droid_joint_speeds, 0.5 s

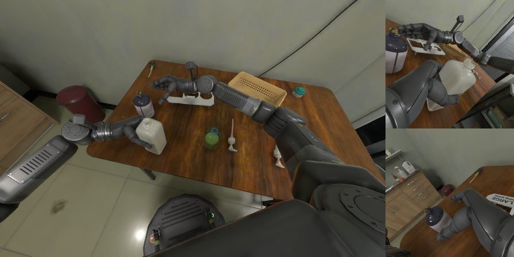R joints 66 37 -61 87 94 -29 41, 606 -22 110, -12 90 -43, 99 13 0, 96, tips 15 -13 123, 21 101 126, 4 106 126, -13 107 122, -28 104 102. L joints 52 46 -58 105 128 -47 3, 397 20 99, -62 -72 -32, -75 66 -5, 59, tips 18 -8 124, 20 -82 125, 3 -82 125, -13 -81 122, -28 -79 109. Torso joints 184. Base. Head -17 48. Camera 147 -23 503, 51 -20 -84, -30 -95 5

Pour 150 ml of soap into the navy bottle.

[0.00, 0.00, 0.00, 0.00, 0.00, 0.00, 0.00, 0.00, 0.000, 0.000, 0.000, 0.000, 0.000, 0.000, 0.000, 0.000, 0.000, 0.000, 0.000, 0.000, 0.000, 0.000, 0.000, -0.05, -0.02, 0.00, -0.04, 0.00, -0.01, -0.07, 0.54, 0.000, 0.000, 0.000, 0.000, 0.000, 0.000, 0.000, 0.000, 0.000, 0.000, 0.000, 0.000, 0.000, 0.000, 0.000, 0.000, 0.000, 0.000, 0.000, 0.00, 0.00]
